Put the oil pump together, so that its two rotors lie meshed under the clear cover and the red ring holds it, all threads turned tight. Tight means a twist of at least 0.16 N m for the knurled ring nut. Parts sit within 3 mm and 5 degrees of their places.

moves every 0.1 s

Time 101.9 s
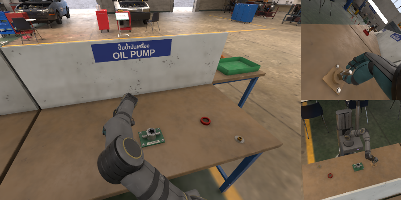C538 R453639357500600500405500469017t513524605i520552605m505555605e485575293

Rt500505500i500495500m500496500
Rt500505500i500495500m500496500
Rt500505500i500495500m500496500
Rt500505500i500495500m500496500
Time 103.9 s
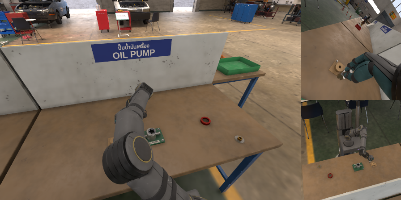C538 R472624360500600500400500490004t513531604i521545605m506550605e491567289

R574499512500520500500
R570500511499519500500
R562501510499517499500
R549503508500513499500
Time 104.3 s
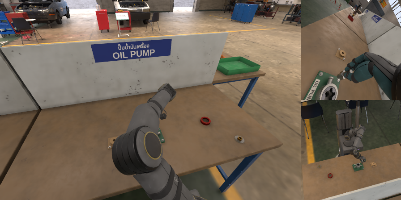C538 R494624364499600500401499511004t513531604i521545605m506550605e496564292

R534506505500510499500e503501509
R520507503
R510505502500503500500
hold
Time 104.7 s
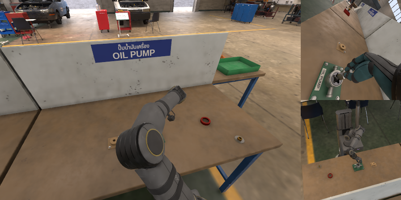C538 R502627366500600500402500520004t513531604i521545605m506550605e497564294

R502500501500501500500
hold
hold
hold
R500502500500501501500
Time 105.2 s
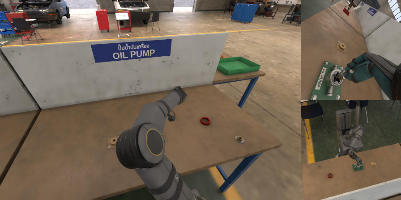C538 R503627366500600500402500521004t513531604i521545605m506550605e497564294

R501504499501502501500
R501506499501503502500
R502507498501503502500
R501507499501503502500
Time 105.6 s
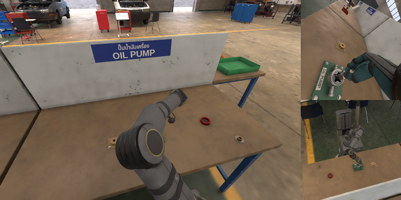C538 R503628366498600501403498523004t513531604i521545605m506550605e497564294

R501507499m499495498
R501506500
R501506500
R501506500
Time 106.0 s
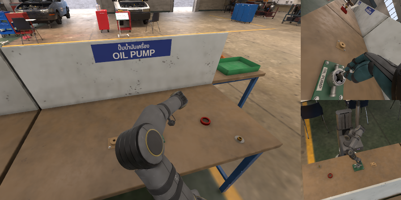C538 R503631365497600502403497525003t513531604i521545605m505549605e497564294

R500507500
R500507500
R500507501
R501506501
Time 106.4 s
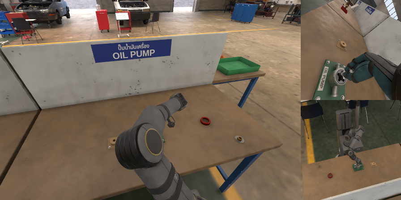C538 R503633365497600502403497525003t513531604i521544605m505549605e496565294

R501506501
R501506500
R500506500
R500506500
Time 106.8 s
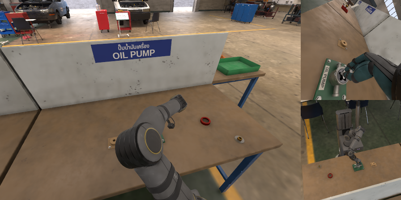C538 R503635365497600502403497525003t513531604i521544605m505549605e496565295

hold
hold
hold
hold
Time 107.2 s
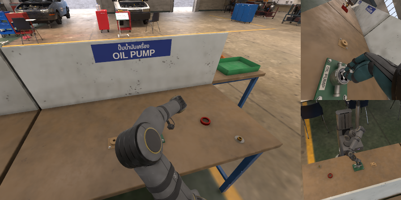C538 R503636365497600502403497525003t513531604i521544605m505549605e496566296

hold
hold
R500500500
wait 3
Re509493498
Re518487497
Re525482496
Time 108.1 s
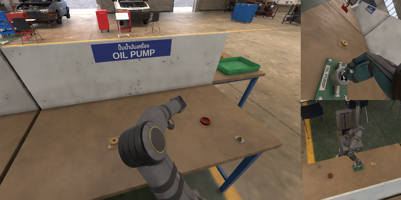C538 R503636365497600502403497525003t513531604i520544605m505549605e498564295

Rt500505499i499499500e527482496
Rt500502500m500499500
Rt500499500i500501500m500501500
Rt500499500m500501500
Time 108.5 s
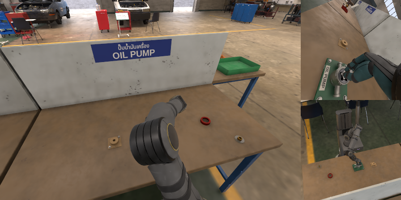C538 R503636365497600502403497525005t513530605i520545605m505550605e504559294

R501498501t500498500i501502500m500502500
R501491500t500498500i500503500m500502500
R501481500500501500500t500495500i501507500m500505500
R505468496500503500500t500489500i500514500m500511500
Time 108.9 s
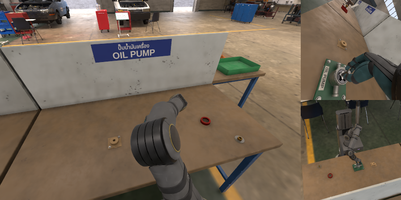C538 R503633365497600502403497525013t513526605i521550605m505554605e505558293

R511459491500506500500t500485500i500518500m500515500e524479472
R525466481500510500500t500486500i499516500m501513500e535475464
R539480471500511500500e538476461
R551497465499512500500e526484467
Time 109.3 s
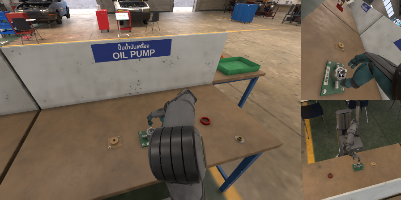C538 R511623359498600503406497535044t513512605i520567605m505568605e514551283

R556506463499512500500e509493476
R559510464499512500500t500499500e497499486
R560510466499512500500e496500494
R562509470499512499500e504499500
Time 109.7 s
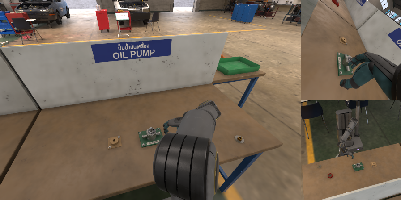C538 R530626348498600502412497547045t513510605i520568605m506569605e516550277

R564509474499512499500e514497503
R566510479499512499500e528495503
R567510483499513499500
R568511488499513499500
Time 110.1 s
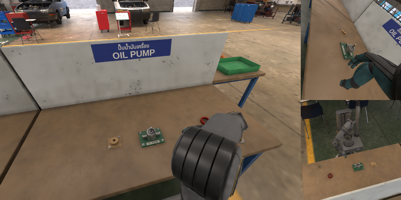C538 R551629341498600502419498559046t513510605i520568605m506569605e524548278

R569511492499512499500
R569511497500512499500
R569510502500512499500
R568510508500512499500
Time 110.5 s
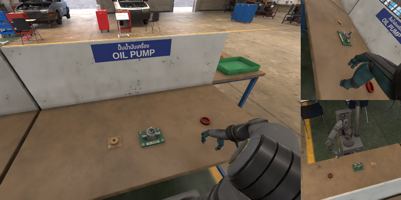C538 R573632340499600501428498569046t513510605i520568605m506569605e545548273

R568511513500513499500
R567511518499513499500
R566511522499513499500
R564511526499512499500
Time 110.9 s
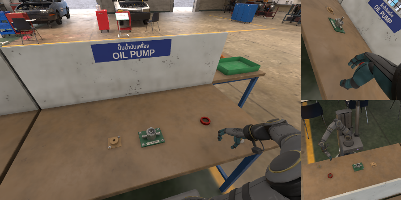C538 R594636346499600501438499578046t513510605i520568605m506569605e565556272

R563511530500513499500
R561510533500512499500
R558510535500512499500
R551511534500511499500
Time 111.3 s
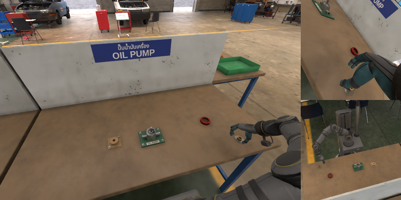C538 R613639356499600500449500586046t513510605i520568605m506569605e578567279

R543512531500510499500
R530513524500508499500
R519512517500506499500
R509508510
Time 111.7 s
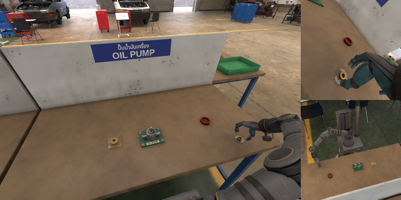C538 R623644363500600500456500590046t513510605i520568605m506569605e584577287

hold
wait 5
R499499500
hold
hold
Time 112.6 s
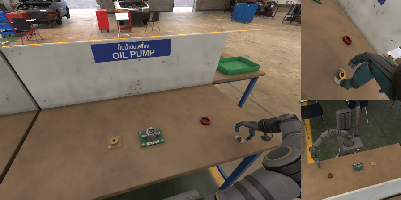C538 R624644364500600500457500590046t513510605i520568605m506569605e585577288

R499499501
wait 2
R499505500t500505500i500495500m500495500
R499511500
R499516500t500505500m500495500
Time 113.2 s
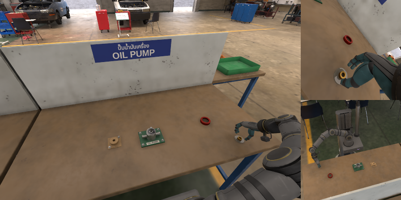C538 R624646364500600500457500590038t513514605i520564605m506565605e585578288

R499517500t500504500i500496500m500495500
R499514500t500504500i500496500m500495500
R500511500t500504500i500496500m500495500
Rt500505500i500496500m500495500
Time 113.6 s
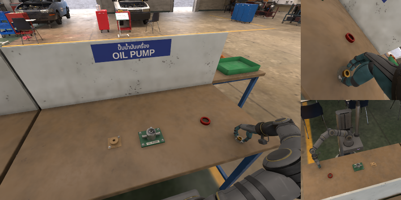C538 R623651364500600500457500590028t513518605i520560605m505559605e586579288

Rt500505500i500496500m500495500
Rt500505500i500496500m500495500
Rt500505500i500496500m500495500
Rt500505500i500496500m500495500
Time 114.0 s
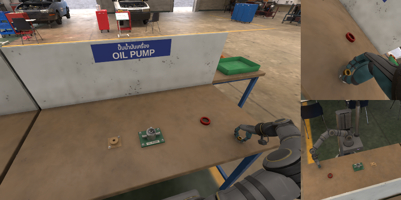C538 R624651364500600500457500590019t513523605i520555605m506554605e586580288

Rt500500499i500496500m499500500
Ri500496500m500500499
Rt500503499i500501500m500498499
Rt500508499i499500500m500496499
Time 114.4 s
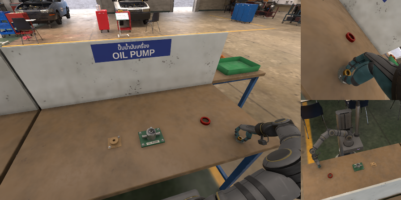C538 R624651364500600500457500590018t513523604i520553605m505553605e586580288

Rt501509498
Rt500506499
Rt500506499i500497499
Rm500495498
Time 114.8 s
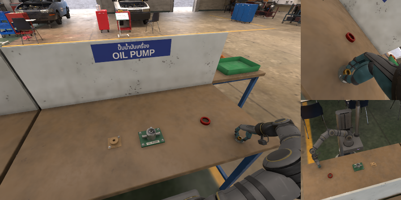C538 R624651364500600500457500590016t513524605i520553605m505553606e586580288

hold
R499497500t500507498
R499490500
R498478500500499500500
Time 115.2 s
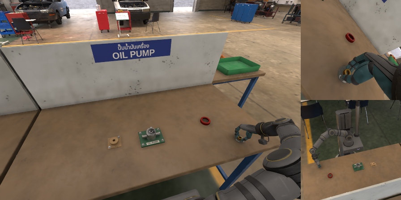C538 R623650364500600500457500590016t513524604i520553605m505553605e586579288

R497465501500497500500
R490453501500494500500t500508498
R478446501500492500500e487479494
R462449501500490500500
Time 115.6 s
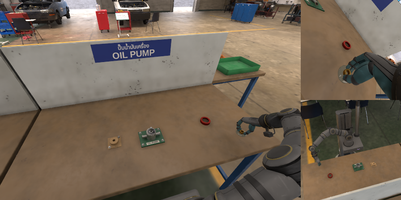C538 R620635364500600500451500587016t513524604i520553605m505553605e583575287

R448460501500489500500
R437473502500489501500t501509498i499497499m500495498
R431486503500489501500
R429494502499489501500
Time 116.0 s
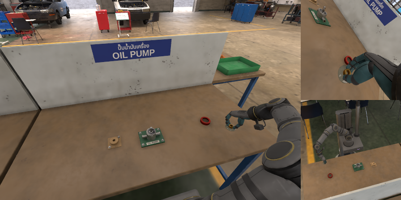C538 R600627364500600501441500581016t513525604i520553605m505553605e575564283

R428498502499489500500
R427499502499489500500
R427500502500489500500
R427500502500489501500
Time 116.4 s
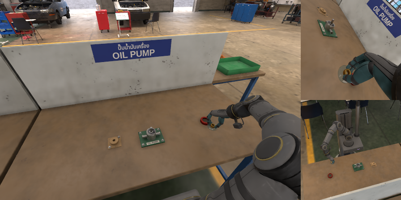C538 R577626365501600500432500573016t513525605i520553605m505553605e565557281

R427500502500489501500
R427500502500489501500
R427500502500489500500
R428500502500489500500
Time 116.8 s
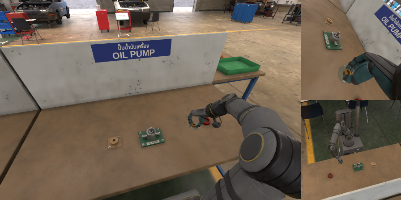C538 R554626365500600500424500565016t513525605i520553605m505553605e555552281

R428500502500489500500
R428500502500489501500e483495503
R428500502500489501500e487497504
R428500502499489501500e491499506
